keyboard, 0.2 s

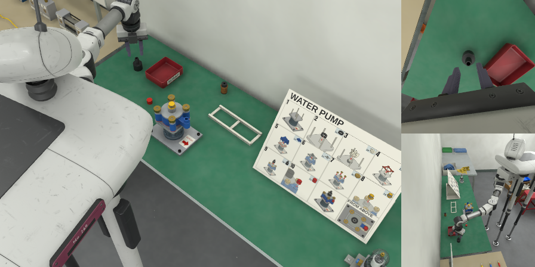R -265 1162 1335, -1 100 -2, 99 1 14, 36. Base. Camera 1250, -1 78 62, 100 1 0

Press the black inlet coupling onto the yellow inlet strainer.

-
